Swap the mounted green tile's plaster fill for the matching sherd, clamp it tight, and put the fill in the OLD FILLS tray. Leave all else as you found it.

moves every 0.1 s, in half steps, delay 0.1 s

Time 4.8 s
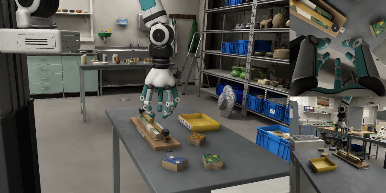C514 R513568461499600500471500404052t500462646i530490647m518525647r482526647l470490647e466416475

R514512528500596498500t500504499i493502498m495494498r505494498l508502498
R515516530500596500500t500499500i500500501m500500501r500500501l500500501
R517520530500596500500t500501500i500500501m501501500r500500501l499500500
R514524528500594500500t500505499i495502498m498496498r502496498l504502498
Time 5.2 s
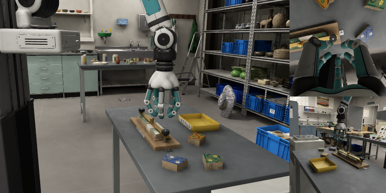C514 R517571467500600500420500440044t500466646i527491646m516523646r484523646l474491646e469418477

R512528523500584500500t500517494i479507489m487482489r513482489l521507489
R506532515500572500500t500501500i501500500m501501500r499501500l499500500
R503520508500542498500t500498502i507498503m504506503l493498503
R498506502500514498500
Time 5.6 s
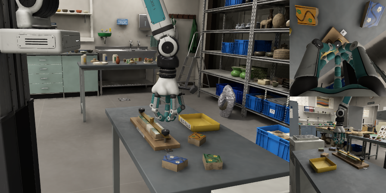C514 R520578471499600500400499496034t500472645i522493644m514519644r486519644l478493644e474424480

hold
R498498498
hold
hold
hold
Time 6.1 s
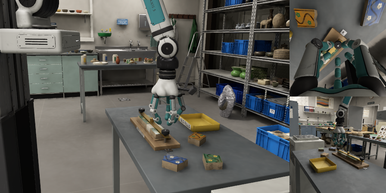C514 R519578471500600500400500497043t500470647i528491647m517524647r483524646l472491647e474424480

hold
hold
R496496499
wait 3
R498520498
R499540496
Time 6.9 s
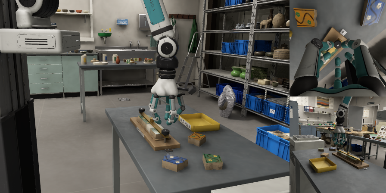C514 R519578471500600500400500497043t500470647i528491647m517524647r483524646l472491647e474424480

R499548496500502500500
R499540496
R496524499
hold
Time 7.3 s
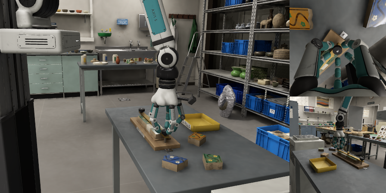C514 R519588470499600500400499497043t500470647i528491647m517524647r483524646l472491647e479432479

hold
Rt500502500i498501500m499499500r501499500l502500500
Rt500506500i495502500m497496500r503496500l505501500
Rt500509500i492503500m495493500r505493500l508502500
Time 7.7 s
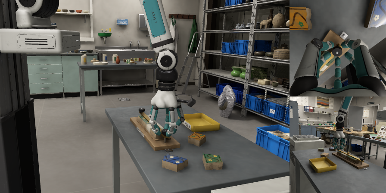C514 R519588470500600500400500497042t500471647i527491647m517524647r483523646l472491647e479432479

Rt500506500i495502500m494491500r506492500l510503500
Rt500506500i494502500m497496500r503496500l505502500
Rt500500499i495501500m497496500r503496500l505502500
Rt500506497i493502496m497496496r503495496l506502496
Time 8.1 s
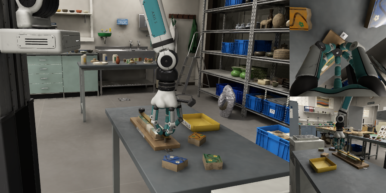C514 R519588471500600500400500497026t500478647i521494648m512516647r488517647l479493647e479432479

Rt500509495i488503493m494491494r507491494l512503493
Rt500510495i488504492m494491493r507491493l512504492
Ri488503494m495493496
Rt500509496m495493496l511503494
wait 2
R498496498500456500500
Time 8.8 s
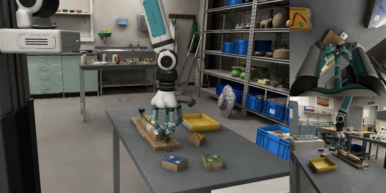C514 R519588471500600500400500498023t500479646i520494646m511515645r489516645l481494646e479432479

R498496498500412500500t500510495i486503493m494492495r507490494l513503493
R498496500500396500500t500511494i485504491m493490493r508489492l515504492
R498496500500394500500t500513494i483504491m492489493r509487492l516504491
R498496500500394500500
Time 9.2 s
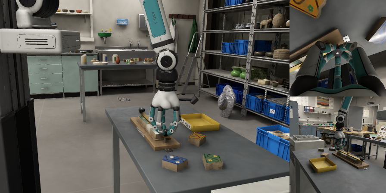C514 R519588470500600499420500440023t500479646i520495646m511515645r489516645l481494646e479432479

R498496500500394502500
R496496501500394502500i483503490m491489492
R496496501502396500500
R496496501502396500500
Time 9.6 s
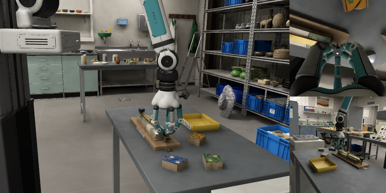C514 R520588470500600499477499403023t500480646i520495646m511515645r489516646l481494646e479432479

R496496501500394500500
R494496501500394500500
R494496501500394500500
R494496499500396500500
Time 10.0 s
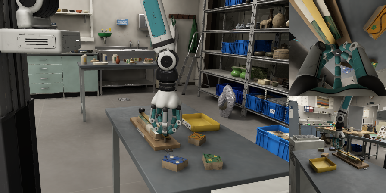C514 R520588470500600500553500415023t500480646i520495646m511515645r489516646l481495646e479432478

R494496499500396500500
R494496499498394502500
R494496499498394502500r510487490l516502491
R494496499500394500500
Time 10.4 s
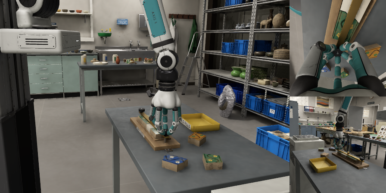C514 R520588471500600500599500488023t500480646i520495646m511516645r489516646l481495646e479432479

R494496499500396500500
R496496499500396500500
R496496499500394502500
R496496499500394502500
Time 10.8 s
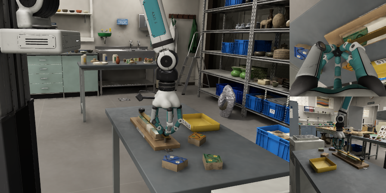C514 R520588471501600500584500554023t500481646i519495645m510516645r488516645l481495646e479432479

R496496499500394500500
R495496497500396500500
R495496497500396500500
R496496499500394500500
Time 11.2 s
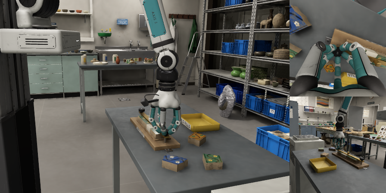C514 R519588471500600500510500599023t500480646i519495645m510516645r488516645l481495646e479432479

R496496499500394500500
R496496499500396500500t500510494i485502492m493489494r510488492l515502492
R498496498500396500500t500505498i493501497m497495498r505494497l507501497
R498496498500394500500t500501500i500501500m500501500r500501500l500501500
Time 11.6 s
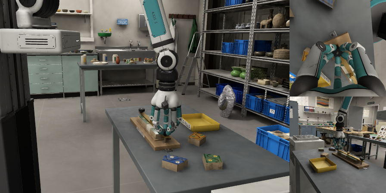C514 R519588471500600500444500583023t500480646i519495645m510515645r488516645l481494646e479432479

R498496498500422500500t500499500i501500500m500501500l499500500
R498496498500466500500m501501500r500501500
R498498498500492500500i501499499r500501499l500500499
Rt500499499i502499499m502501499r499501499l499500499
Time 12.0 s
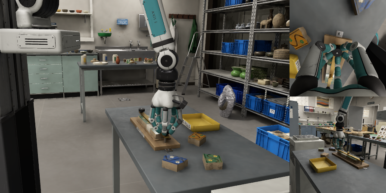C514 R519588470500600500409500542027t500478647i521495646m510517646r487517646l479493647e479432479

Rt500495500i505498500m503504500r497505500l495499500
R498498500t500493500i505497501m504505501l494498500
R498498500500532500500t500495500m504504501l496498500
R498498500500574500500t500498500m503503501l498499500
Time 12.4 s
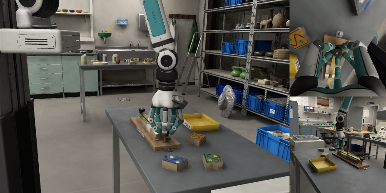C514 R519588470500600500410500544037t500473646i525493646m514520646r484522646l474492646e479432479

R500498500500598500500
R500498498500604500500
R498498498500606498500
R498500500500606498500
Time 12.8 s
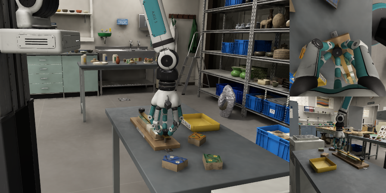C514 R519588470499600500453500588040t500472646i526492646m516522646r484523646l473492646e479432479

R498498500500606500500
R498498500500606500500
R498498500500604500500
R498498500500604500500
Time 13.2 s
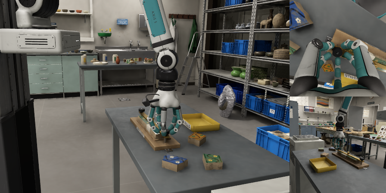C514 R519588471500600500540500592040t500472646i526492646m516522646r484523646l473492646e479432479

R500498498500606500500
R500500498500606500500
R498500500500604500500
R498498500500604498500
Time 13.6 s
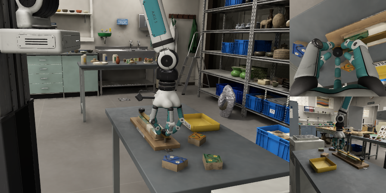C514 R519588471500600500593501536040t500472646i526492646m516522646r484523646l473492646e479432479

R498498500500606498500
R498498498502606500500
R498498498502604500500
R498498498500604500500
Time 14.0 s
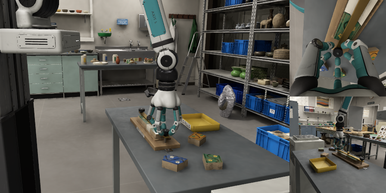C514 R519588471500600500595500468040t500472646i526492646m516522646r484523646l473492646e479432479

R498500500500606500500
R500500500500606500500
R498498500500604500500
R498498500500604500500
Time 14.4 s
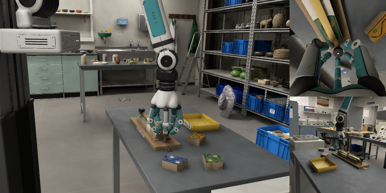C514 R519588471500600500544500410040t500472646i526492646m516522646r484523646l473492646e479432479

R498498500500606500500
R498498498500606500500
R498498498500604498500
R498500500500604498500
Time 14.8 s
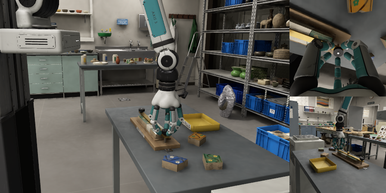C514 R519588471499600500467500406040t500472646i526492646m516522646r484523646l473492646e479432479

R498500500500606500500
R500498500500606500500t500503500i498500500m499498500r501499500l502500500
R500498498500604500500t500506500i495501500m497495500r503496500l505501500
R498498500500588500500t500509500i491502500m498496500r505493500l508502500
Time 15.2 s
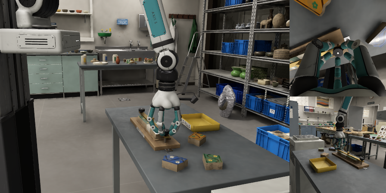C514 R519588471500600500409500458039t500472646i526492646m516522646r484522646l473492646e479432479

R498498500500548500500t500505500i496501500m497496500r503495500l506502500
R498498500500514500500t500505500i496502500m497496500r502497500
Rt500499500i501500500r502497500l504501500
Rt500504498i494502497m497496497r503497498l504502498
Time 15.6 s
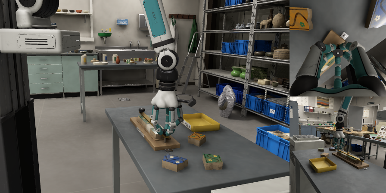C514 R520588471500600500400500497027t500479647i521493647m513518647r487517646l480493646e479432479

R498500498500484500500t500509495i487504493m493491493r507491494l511504494
R498500498500444500500t500511495i485505493m492490493r507490494l512504493
R498498498500408500500t500509496i487504494m493491494r506492495l511504494
R498496500500396500500t500509495i486503493m493490494r507491494l512504493
